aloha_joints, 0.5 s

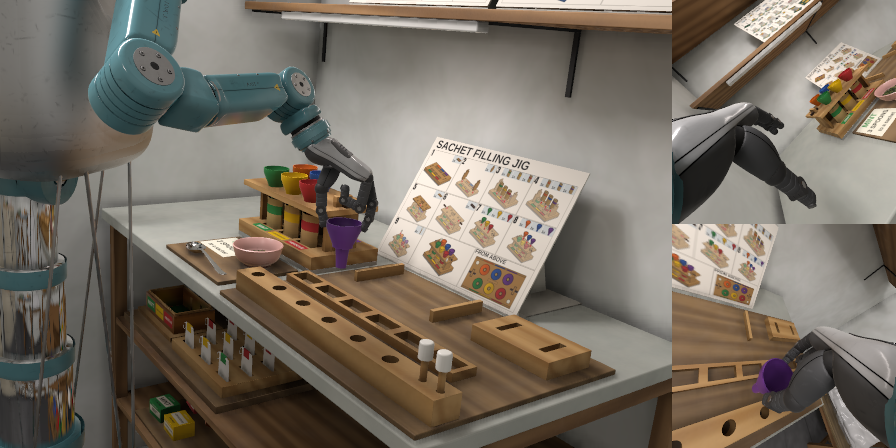R joints -54 13 43 134 7 -76 70, 84 -538 191, 0 0 -100, 9 -100 0, 33, tips 15 13 124, 15 78 125, 6 45 63. L joints 17 32 -28 97 81 -41 -50, 464 101 231, 27 -44 -86, -45 73 -51, 96, tips 15 12 123, 21 -106 124, 4 -106 125. Torso joints 523. Base. Camera -1029 -821 495, 93 25 -26, 28 -96 7
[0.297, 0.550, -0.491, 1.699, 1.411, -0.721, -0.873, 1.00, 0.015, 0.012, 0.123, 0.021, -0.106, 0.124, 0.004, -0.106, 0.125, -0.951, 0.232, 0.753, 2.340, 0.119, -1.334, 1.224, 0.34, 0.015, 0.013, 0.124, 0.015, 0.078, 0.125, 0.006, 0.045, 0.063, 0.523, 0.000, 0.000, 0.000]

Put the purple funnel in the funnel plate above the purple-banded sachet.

[0.297, 0.550, -0.491, 1.696, 1.414, -0.721, -0.877, 1.00, 0.015, 0.012, 0.123, 0.021, -0.106, 0.124, 0.004, -0.106, 0.125, -0.504, 0.446, 0.548, 2.279, 0.017, -1.736, 1.229, 0.19, 0.015, 0.032, 0.122, 0.017, 0.059, 0.122, 0.006, 0.045, 0.063, 0.524, 0.000, 0.000, 0.000]
